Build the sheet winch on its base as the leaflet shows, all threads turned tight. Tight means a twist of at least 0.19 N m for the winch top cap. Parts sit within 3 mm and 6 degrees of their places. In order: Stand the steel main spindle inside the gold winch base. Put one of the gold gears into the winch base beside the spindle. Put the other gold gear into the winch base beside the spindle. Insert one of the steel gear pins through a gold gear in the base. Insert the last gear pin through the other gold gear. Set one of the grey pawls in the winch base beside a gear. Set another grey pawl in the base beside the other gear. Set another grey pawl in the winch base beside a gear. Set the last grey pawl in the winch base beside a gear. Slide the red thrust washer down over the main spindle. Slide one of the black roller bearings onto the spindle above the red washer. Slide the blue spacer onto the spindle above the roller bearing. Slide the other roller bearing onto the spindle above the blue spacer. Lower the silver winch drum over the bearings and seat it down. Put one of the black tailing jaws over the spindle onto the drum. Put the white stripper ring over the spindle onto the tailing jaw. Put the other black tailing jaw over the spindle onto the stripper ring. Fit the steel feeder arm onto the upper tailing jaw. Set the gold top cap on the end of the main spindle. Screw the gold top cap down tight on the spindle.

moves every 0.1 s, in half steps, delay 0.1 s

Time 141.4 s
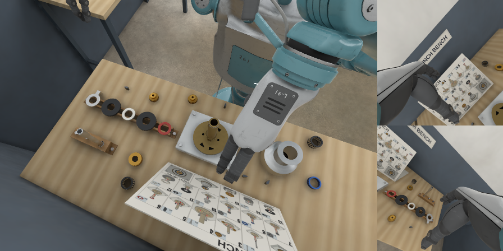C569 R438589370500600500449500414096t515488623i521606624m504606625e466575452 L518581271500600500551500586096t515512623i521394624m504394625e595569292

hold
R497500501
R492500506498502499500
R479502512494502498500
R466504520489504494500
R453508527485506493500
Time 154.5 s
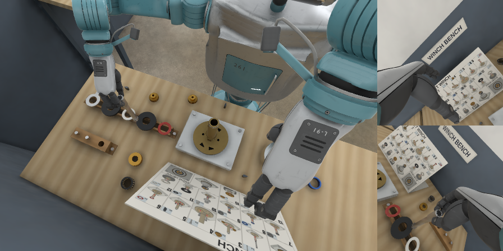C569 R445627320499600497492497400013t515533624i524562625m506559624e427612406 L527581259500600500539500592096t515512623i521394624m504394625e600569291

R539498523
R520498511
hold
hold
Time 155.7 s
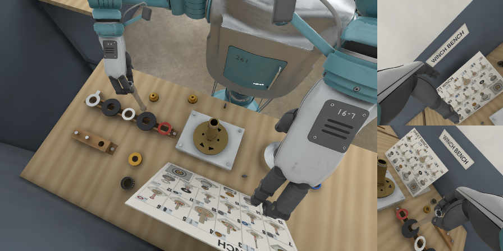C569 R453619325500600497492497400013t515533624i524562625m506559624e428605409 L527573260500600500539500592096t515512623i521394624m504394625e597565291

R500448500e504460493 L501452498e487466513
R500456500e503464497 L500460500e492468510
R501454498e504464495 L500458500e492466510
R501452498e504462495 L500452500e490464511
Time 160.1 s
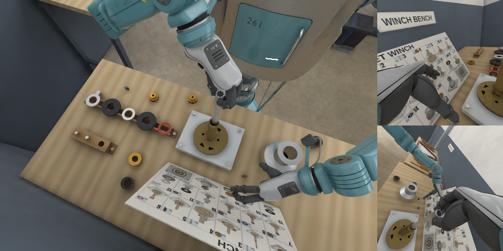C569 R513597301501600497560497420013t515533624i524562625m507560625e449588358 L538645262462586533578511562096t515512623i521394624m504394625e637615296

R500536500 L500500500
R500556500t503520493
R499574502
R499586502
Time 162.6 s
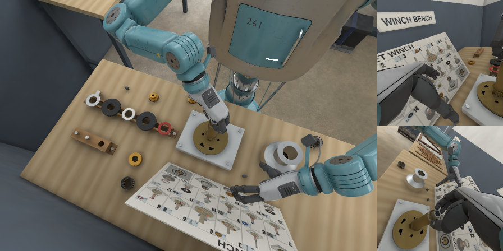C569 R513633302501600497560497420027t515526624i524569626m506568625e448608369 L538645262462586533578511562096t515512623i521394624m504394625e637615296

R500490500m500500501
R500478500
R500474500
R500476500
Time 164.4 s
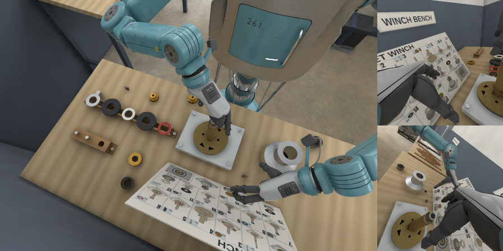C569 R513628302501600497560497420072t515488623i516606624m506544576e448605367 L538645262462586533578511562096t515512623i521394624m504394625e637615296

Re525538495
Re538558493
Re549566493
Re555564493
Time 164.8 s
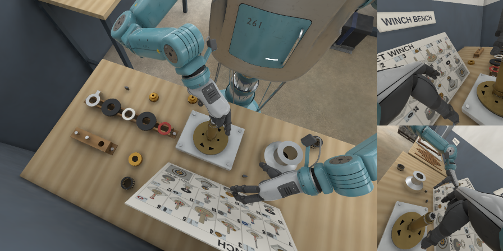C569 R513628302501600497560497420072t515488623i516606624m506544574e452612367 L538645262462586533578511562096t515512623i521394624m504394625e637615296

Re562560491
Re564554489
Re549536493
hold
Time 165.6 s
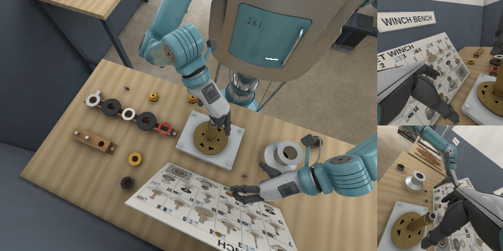C569 R513628302501600497560497420071t515488623i516605624m506544574e467627365 L538645262462586533578511562096t515512623i521394624m504394625e637615296

R445526514504512495500t500515501i500489501
R430534521505516491500t500513500i500487500
R419544535508520490500t500511500i500487500
R416548544508524490500t500507500i500488500e473522590
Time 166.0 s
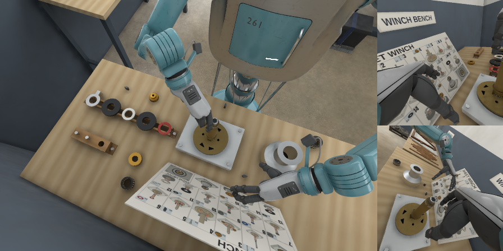C569 R501634305505600500552498414046t515506624i515591625m506544574e462629374 L538645262462586533578511562096t515512623i521394624m504394625e637615296

R417550555506526489500t500505500i500494500e479522603
R425552564506526489500t500504500i500497500
R429552569506524489500t501512499i501491500m500500498
R434552573506524489500t500501500i500497500m500499500
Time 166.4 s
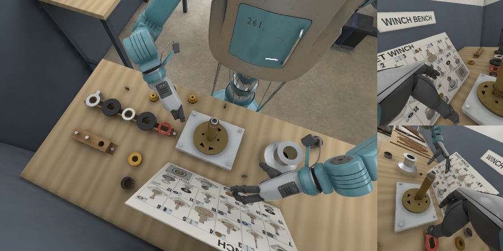C569 R484644317514599503535498406035t515513624i515582625m506544574e457633395 L538645262462586533578511562096t515512623i521394624m504394625e637615296

R436552574506526489500t500497500i500501500m500500501
R436550574506526489500m500500501e516498606
R435550576504524489500e527498599
R437552576504524489500
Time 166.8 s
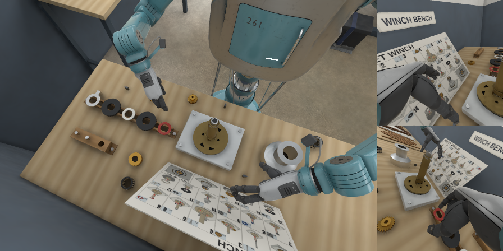C569 R471655333523597503517499401034t515513624i515580625m506543574e458633419 L538645262461586533578511562096t515512623i521394624m504394625e637615296

R438552574504524489500
R442548569504524489500
R454540559501518490500
R465532543502514494500
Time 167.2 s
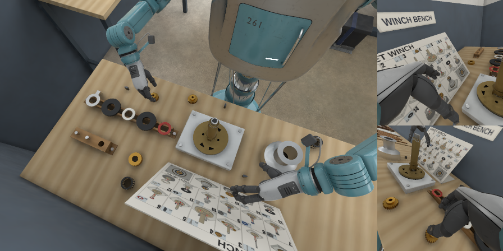C569 R458665348532595500500500400035t515512624i515581625m506543574e464632436 L538645262462586533578511562096t515512623i521394624m504394625e637615296

R480530523501508496500
R492528510
R499518502
hold
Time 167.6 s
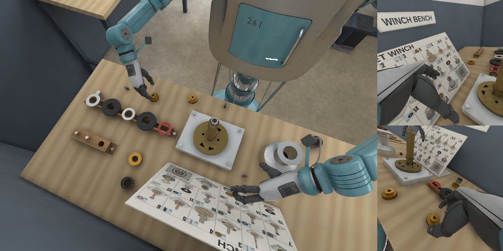C569 R455671352534594498495500400035t515512624i515581625m506543574e468633441 L538645262462586533578511562096t515512623i521394624m504394625e637615296

R500500500
hold
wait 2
R500510494
R502520488
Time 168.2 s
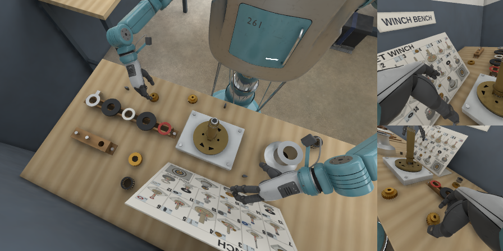C569 R455671352534594499495500400035t515512624i515581625m506543574e469633441 L538645262462586533578511562096t515512623i521394624m504394625e637615296

R500530487
R501536492
R501532496
R500524500
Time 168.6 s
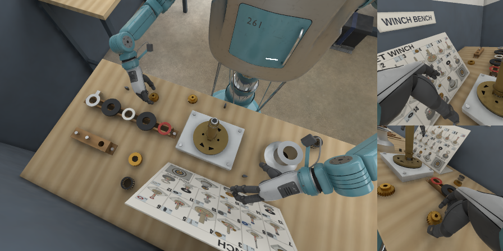C569 R455678350534594499495500400035t515512624i515581625m506543574e469634439 L538645262462586533578511562096t515512623i521394624m504394625e637615296

R500514500
R500506500
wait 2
Rt500506500i500495500
hold
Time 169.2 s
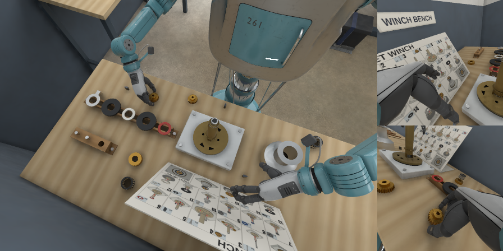C569 R455680350534594499495500400035t515512624i515581625m506543574e470635438 L538645262462586533578511562096t515512623i521394624m504394625e637615296

Ri500495500
Rt500504500i500495500
Rt500504500i500495500
Ri500496500
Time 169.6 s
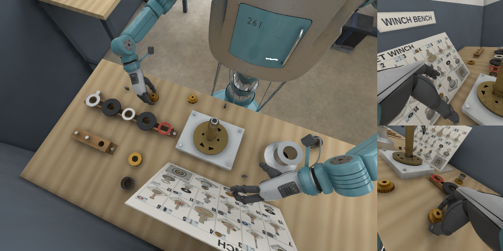C569 R455680350534594499495500400026t515518624i515575625m506543574e470635438 L538645262462586533578511562096t515512623i521394624m504394625e637615296

Rt500504500i500496500
Rt500499500i500495500
Rt500502500i500498500
Rt501508499i501493499m500500498
Rt501515497i501488497m500500497
Rt501517496i502486496m500500497
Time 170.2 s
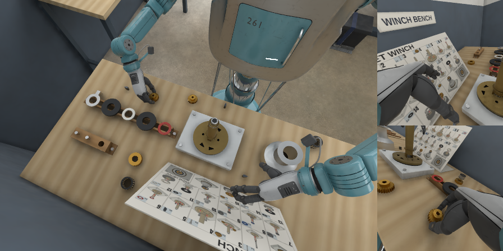C569 R455680350534594499495500400021t515521624i515570625m506543573e470635438 L538645262462586533578511562096t515512623i521394624m504394625e637615296

R501492498t501517496i502484496m500500497
R503480497500502500500m500500497
R513470487500504500500m500500497
R528470473500506500500m500500497e506510489
R546472456500510500500e514520477
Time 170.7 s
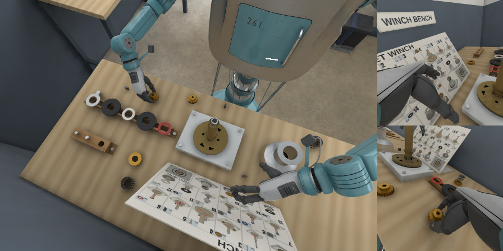C569 R455678350534594498494500400020t515522624i516570625m506544569e470635438 L537645262462586533578511562096t515512623i521394624m504394625e637615296

R561476442500514500500m500500497e519528466
R570478432500516500500e524532457
R575480430500516500500m500500497e530536447
R575480430498516499500e534538440
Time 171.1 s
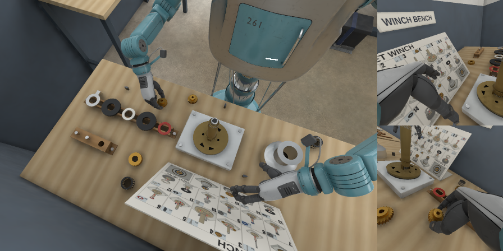C569 R468672338534594495485501401020t515522624i516570625m506544566e473640432 L538645262462586533578511562096t515512623i521394624m504394625e637615296

R573480429498516499500e540536435
R573480429500516500500m500501499e544532428
R573480429500516500500e549528426
R572480433500516500500
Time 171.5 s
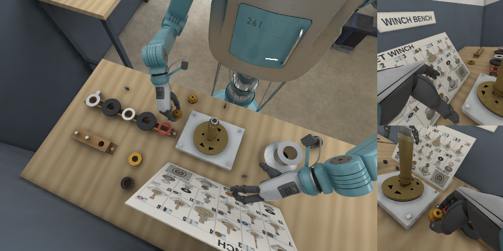C569 R484668323533594491473501404020t515522624i516570625m506544564e482648418 L538645262462586533578511562096t515512623i521394624m504394625e637615296

R566482439498514499500
R554486450498512499500e519506449
R539496464500508500500e501500465
R522504478e498500480
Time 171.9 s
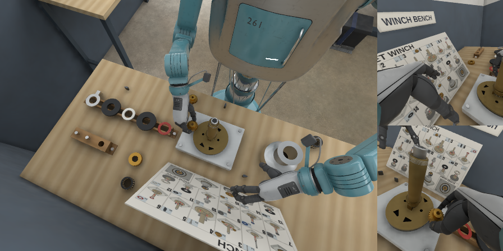C569 R498665310532594488463500407020t515522624i516570625m506545563e490651404 L538645262462586533578511562096t515512623i521394624m504394625e637615296

R513514487500502500500e497498497
R506518496e494498506
R500518500e495500509
R499512502
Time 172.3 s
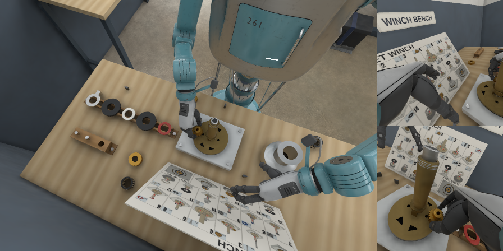C569 R501667306531594487461500408020t515522624i516570625m506545563e489651402 L538645262462586533578511562096t515512623i521394624m504394625e637615296

R500506500
hold
hold
hold
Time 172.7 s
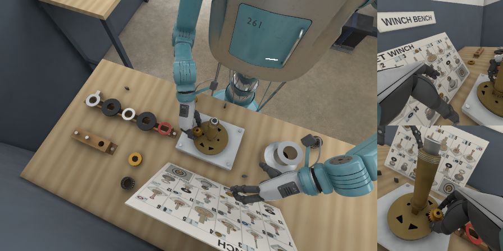C569 R501669306531594487461500408020t515522624i516570625m506545563e489651403 L538645262462586533578511562096t515512623i521394624m504394625e637615296

hold
R509502499
R516506497502500501500
R520504496e505500491
R519500494e497498491
R515500492t502516497e490498491
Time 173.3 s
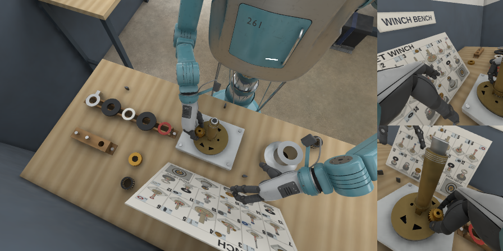C569 R503670306531594488461501408020t515522624i516570625m506545563e490651402 L538645262462586533578511562096t515512623i521394624m504394625e637615296

R513500494e490498492
Re493498496
hold
hold
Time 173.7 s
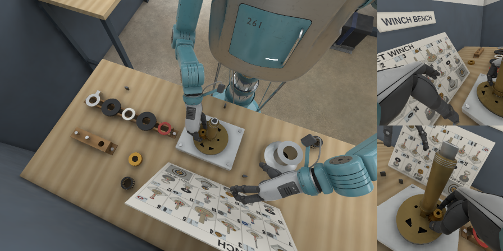C569 R506670305531594488461501408020t515522624i516570625m506545563e489651400 L538645262462586533578511562096t515512623i521394624m504394625e637615296

hold
R500500500
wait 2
Lm500501500
Li498500500m500515500
Li496500500m500547485
Li495500500m501555465
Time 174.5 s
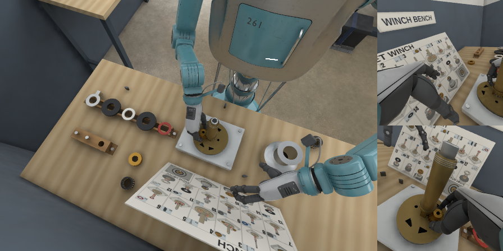C569 R506670305531594488461501408020t515522624i516570625m506545563e489651400 L538645262462586533578511562096t515512623i521394624m504395625e637615296

Lm502543453
Li498500500m502519464
hold
Lm501501494
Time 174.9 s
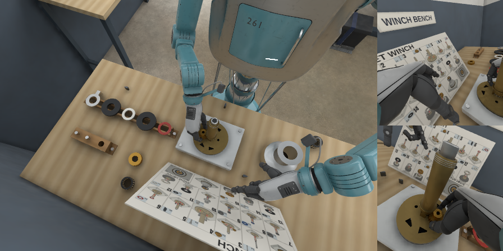C569 R506670305531594488461501408020t515522624i516570625m506545563e489651400 L538645262462586533578511562072t515512623i516396624m506455581e637615296

Lm500500498
R500502500t501508498i500492498 L503502509t500495501i499505501
Rt500501500i500499500 L508504528498504499500t500489501i500511501
R500500500t500499500i500501500 L514508553499508497500t500488501i500512501
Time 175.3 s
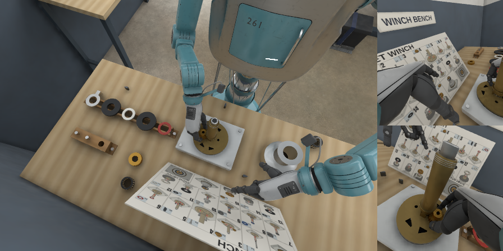C569 R506670305531594488461501408021t515522624i516570625m506545563e489651400 L538645262462586533578511562070t515511623i515396624m506456575e638615297

Rt500499500i501502500 L518514580499512496500t500487500i500513500
R497492501t500498500i500502500 L519516603497516495500t500488500i500513500
R495480503t500498500i500503500 L513516622498522493500t500495500i500502500
R484464505t500495500i500505500m500499504 L500512630498524493500t500486500i500513500m500500498
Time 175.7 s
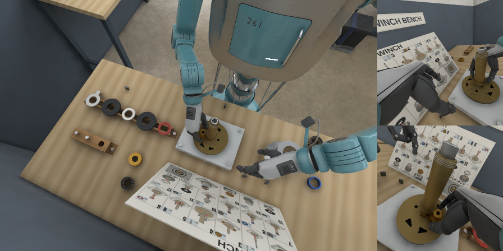C569 R506670305531594488461501408024t515520625i516573625m506545563e489651400 L541647275466588534582510557049t515497624i515411625m506456575e645617300

R470454507498498499500t500496500m500500506 L484510634498526493500t500498500i500503500m500500499
R450454505492494498500i500503500m500500506 L466508632496526492500t500496500i500504500
R431464499487488494500m500500506 L452506629496526492500m500500501
R413472491480484491500m500499505 L439508623496526492500e416530494
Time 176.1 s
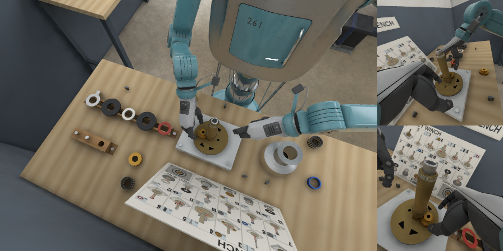C569 R500661306532594486463499407030t515516625i516578625m506544568e484649400 L539650306478590537592507539035t515488624i515419625m506456573e644621303

R402478485476480490500 L429514616496526492500
R404480484476480490500m500500502 L418526604496526494500
R413482484478480491500 L407538592496524494500
R432486488482484492500 L404548576495522496500
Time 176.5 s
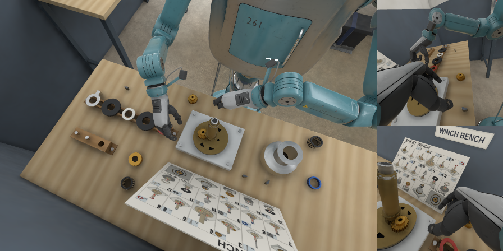C569 R481656303541589477475487404030t515515624i516578625m506543573e470644404 L525654330489592537598503521035t515487624i515419625m506456574e623628303

R452490493487490494500m500500501 L404556561495518496500
R474494496493494496500 L416554546496514499500
L433544533496510499500
R498500499 L456536519498506499500
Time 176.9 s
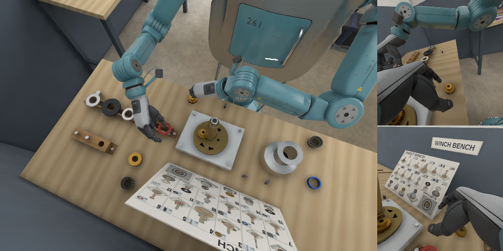C569 R470653301547584473483478404031t515515624i516578625m506543574e464640404 L505665344497594535600500507035t515487624i515419625m506456574e600632309

L476532509
L493524502
R502500501 L498512499
L501504498500500500500
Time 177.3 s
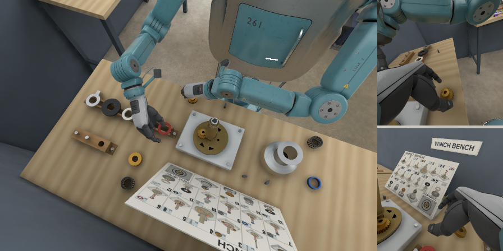C569 R470653301547584473483478404031t515515624i516578625m506543574e464640404 L499671347499594534600500504035t515487624i515419625m506456574e594633313

hold
hold
hold
L496508499
L492520499
